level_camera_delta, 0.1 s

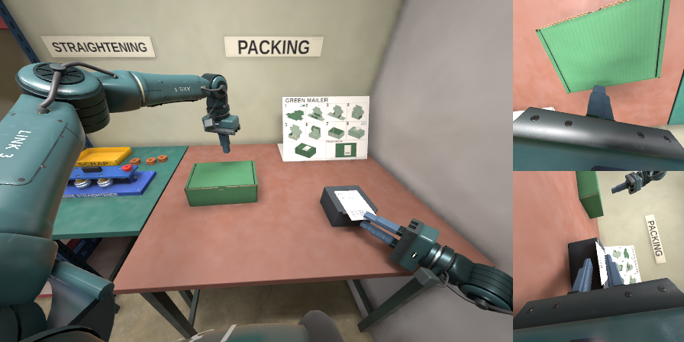R 300 379 295, -61 9 78, -5 -100 7, 24. L -108 296 544, 6 100 7, -93 3 36, 0. Base. Camera 454, 0 59 81, 100 0 0

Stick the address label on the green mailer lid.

R500500500500500500476 L500500500500500500501
